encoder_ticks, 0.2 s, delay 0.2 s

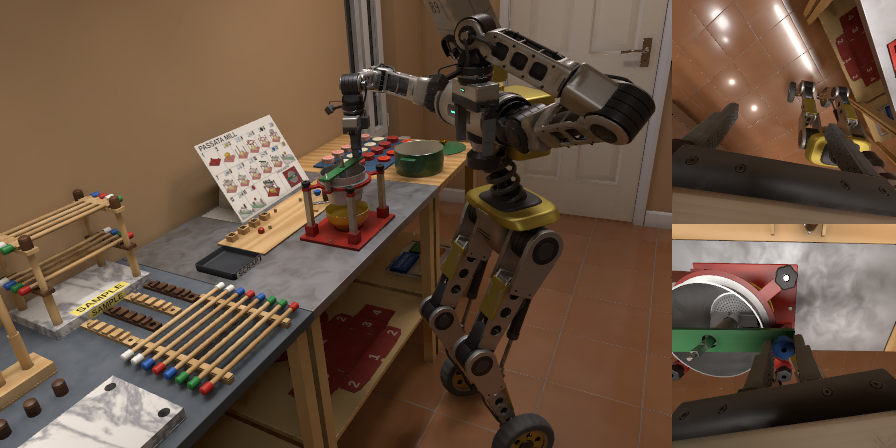R joints 107 76 -93 132 -78 97 90, 311 -279 224, 0 0 -100, -55 -84 0, 26. L joints 164 74 -116 124 134 -115 52, 240 300 391, 0 0 -100, -8 -100 0, 110. Torso joints 415. Base. Camera 762 1197 709, -21 -88 -43, -95 28 -10
3261,2915,990,3552,1159,3152,3070,26,3911,2886,728,3462,3568,734,2638,110,415,0,0,2048

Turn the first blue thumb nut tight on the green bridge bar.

3274,2914,977,3551,1160,3149,3105,41,3911,2885,728,3462,3568,734,2637,110,415,0,0,2048
